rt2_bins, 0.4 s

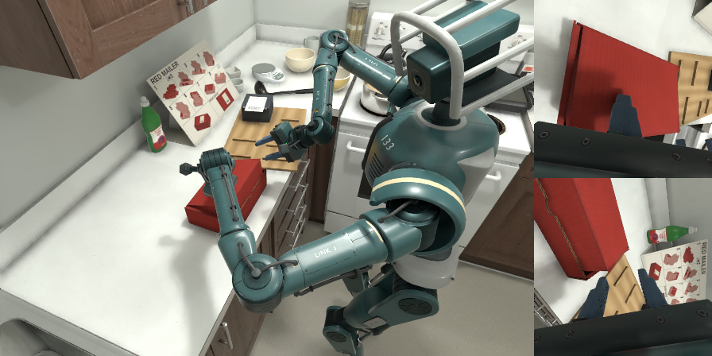R 466 -39 159, 83 -4 -56, 56 -6 83, 45. L 532 127 127, 26 -42 -87, -1 -90 43, 0. Base. Camera 148 690 788, 29 -67 -69, -93 -37 -3

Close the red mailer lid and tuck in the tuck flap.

0 144 76 128 128 131 72 150 122 128 108 128 128 128 255 128 128 128
